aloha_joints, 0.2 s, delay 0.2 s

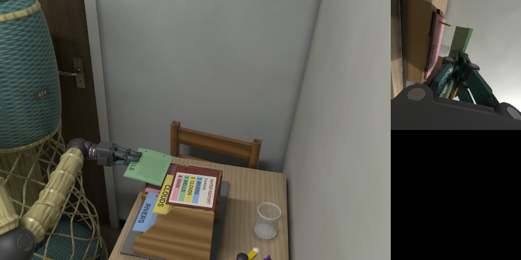R joints 44 18 70 126 -55 98 -2, 447 160 127, 95 30 0, 0 1 100, 5. Torso joints 728. Camera 1123 -711 974, -37 75 -55, 88 47 5
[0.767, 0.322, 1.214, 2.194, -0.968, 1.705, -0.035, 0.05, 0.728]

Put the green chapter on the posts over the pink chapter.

[0.815, 0.298, 1.279, 2.091, -0.876, 1.610, 0.018, 0.00, 0.728]
